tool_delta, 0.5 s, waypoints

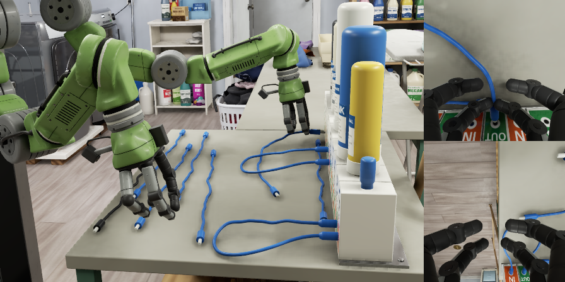R -96 364 811, 29 95 -5, 17 0 99, 26, tips 18 -21 130, 18 21 130, -18 16 147, -18 -16 147. L 228 426 1449, 20 98 -4, 24 0 97, 26, tips 18 21 131, 18 -21 130, -18 -9 145, -18 7 142. Base. Camera 463, -1 29 96, 100 4 0

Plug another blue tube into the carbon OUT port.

R499500501500500500499t500501500i500500501m500500500r500500500 L518501498500500500499t500500500i500500500m500524486r500478487 B501500499
